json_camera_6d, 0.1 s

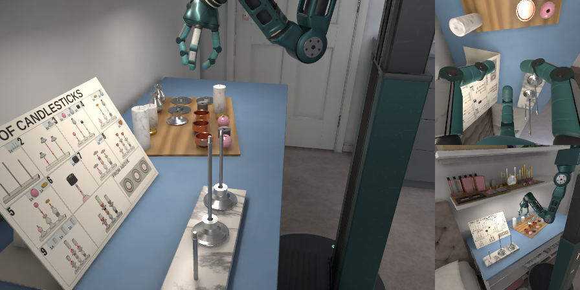R -61 -218 969, -20 91 36, 79 36 -49, 45, tips 0 -30 152, 26 15 152, -27 16 152. Base. Camera 1285, 1 -89 -45
{"arm": {"position": [-0.061, -0.218, 0.969], "rotation": [0.575, -0.189, 0.796, 0.794, 0.363, -0.487], "gripper": 0.045, "thumb": [0.000, -0.030, 0.152], "index": [0.026, 0.015, 0.152], "middle": [-0.027, 0.016, 0.152]}, "base": [0.000, 0.000, 0.000]}

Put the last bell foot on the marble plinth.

{"arm": {"position": [-0.060, -0.197, 0.980], "rotation": [0.575, -0.189, 0.796, 0.794, 0.363, -0.487], "gripper": 0.045, "thumb": [0.000, -0.030, 0.152], "index": [0.027, 0.015, 0.152], "middle": [-0.027, 0.016, 0.152]}, "base": [0.000, 0.000, 0.000]}
